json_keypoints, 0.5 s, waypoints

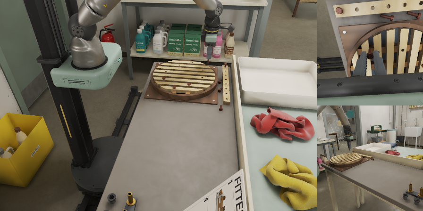R 577 175 114, 1 0 -100, 0 -100 0, 13. Base. Camera 545 -972 703, -15 77 -62, 98 17 -2
{"arm": {"points": [575.8, 175.0, 233.5, 576.7, 191.4, 113.5, 576.8, 158.3, 113.5]}, "base": [0.0, 0.0, 0.000]}

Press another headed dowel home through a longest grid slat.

{"arm": {"points": [382.9, 120.8, 225.7, 382.7, 130.6, 105.7, 382.8, 110.2, 105.7]}}
